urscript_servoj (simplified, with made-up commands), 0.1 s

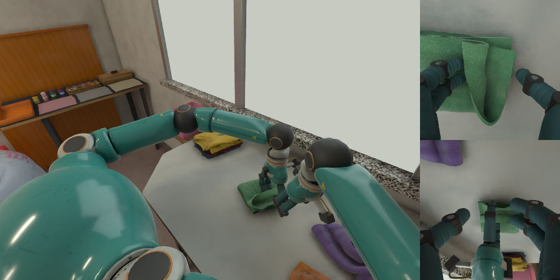R joints 118 98 -66 122 -73 75 76, 485 -239 128, 22 26 -94, -91 39 -10, 50, tips 0 -34 145, 12 33 146, -12 33 146. L joints 132 16 -80 60 -82 89 -42, 534 -140 38, 0 -1 -100, -40 -92 1, 65, tips 0 42 146, 12 -40 147, -12 -40 147. Torso joints 274. Base. Camera 106 -402 598, 49 67 -56, 77 -63 -8
right: servoj([2.0630, 1.7174, -1.1585, 2.1348, -1.2699, 1.3109, 1.3275])
right: rq_move(154)
right: set_thumb([0.000, -0.034, 0.145])
right: set_index([0.012, 0.033, 0.146])
right: set_middle([-0.012, 0.033, 0.146])
left: servoj([2.3084, 0.2834, -1.4043, 1.0431, -1.4282, 1.5504, -0.7249])
left: rq_move(123)
left: set_thumb([0.000, 0.042, 0.146])
left: set_index([0.012, -0.040, 0.147])
left: set_middle([-0.012, -0.040, 0.147])
set_torso([0.274])
set_base([0.000, 0.000, 0.0000])

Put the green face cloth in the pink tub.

right: set_index([0.012, 0.032, 0.146])
left: servoj([2.3118, 0.2698, -1.4037, 1.0252, -1.4277, 1.5519, -0.7289])
left: rq_move(129)
left: set_thumb([0.000, 0.039, 0.146])
left: set_index([0.012, -0.038, 0.147])
left: set_middle([-0.012, -0.038, 0.147])
